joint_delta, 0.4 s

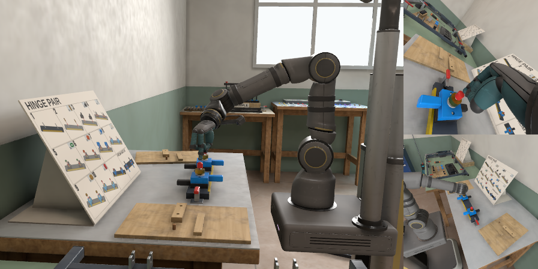R joints 12 -8 10 124 67 58 -96, 407 149 97, 8 33 -94, 48 81 33, 0, tips 18 37 67, 15 39 104, 5 36 63. Torso joints 402. Base. Camera 334 1143 327, 7 -98 -17, -100 -7 2

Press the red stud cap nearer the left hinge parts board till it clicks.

R498512499513512489475500t500500500i500501500m500500500 B500500500
